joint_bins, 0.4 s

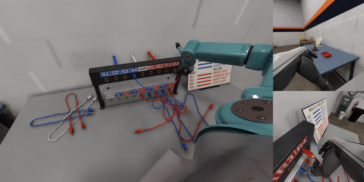R joints 65 98 -72 101 63 -73 138, 372 -642 1049, 49 7 -87, -42 -86 -30, 14, tips 17 27 106, 17 67 108, 6 44 74. L joints -36 42 38 134 19 -48 86, 394 476 1064, 68 -21 -70, -52 -82 -25, 72, tips 15 12 123, 16 -106 124, 6 -44 74. Torso joints 386. Base. Head -42 42. Camera 105 -56 1449, 55 -50 -67, -67 -74 0

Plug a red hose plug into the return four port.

126 119 127 115 126 132 128 37 128 128 128 128 128 128 128 128 128 128 128 128 128 128 128 128 191 128 128 128 128 128 128 128 128 128 128 128 128 128 128 128
